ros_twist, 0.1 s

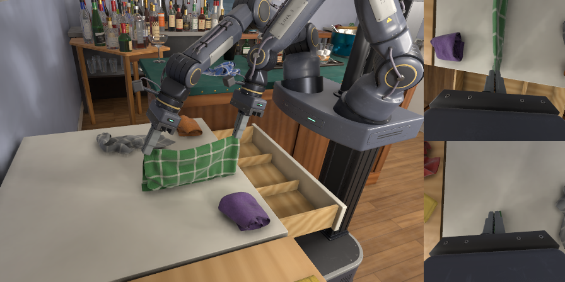R 727 57 923, 48 6 -88, 2 -100 -6, 2. L 460 59 924, 29 7 -95, 1 -100 -7, 2. Base. Camera 837 680 1301, -37 -79 -49, -91 41 4

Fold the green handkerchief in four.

right_twist: {linear: {x: 0.004, y: -0.079, z: -0.064}, angular: {x: 0.07, y: 0.02, z: 0.08}}
right_gripper: {position: 0.000}
left_twist: {linear: {x: 0.005, y: -0.073, z: -0.061}, angular: {x: 0.13, y: -0.03, z: 0.08}}
left_gripper: {position: 0.000}
cmd_vel: {linear: {x: 0.000, y: 0.000}, angular: {z: 0.00}}
